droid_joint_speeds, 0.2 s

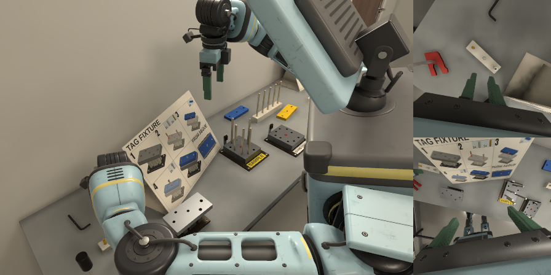R joints 121 35 -71 101 -68 115 -107, 399 -167 422, 0 0 -100, 0 -100 0, 110. L joints 99 23 -96 72 84 -78 52, 588 152 126, 13 2 -99, 4 -100 -1, 26. Torso joints 499. Base. Camera 174 525 787, 27 -74 -61, -95 -33 -3

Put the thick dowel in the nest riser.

[0.02, 0.00, 0.01, 0.00, 0.01, 0.01, 0.01, 0.00, -0.21, -0.33, -0.14, -0.73, -0.02, 0.33, -0.31, 0.76, -0.004, 0.000, 0.000, 0.00]
